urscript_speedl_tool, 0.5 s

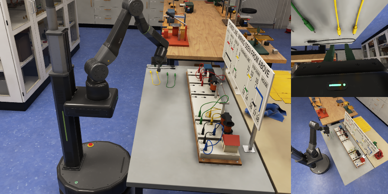R 107 788 1913, -3 67 74, -100 1 -4, 30. Base. Camera 854, 1 49 87, 100 -2 0

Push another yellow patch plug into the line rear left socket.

speedl(in_tool([0.036, 0.003, 0.034, 0.00, 0.00, 0.01]), a=5)
rq_move(186)
set_base([0.000, 0.000, 0.000])
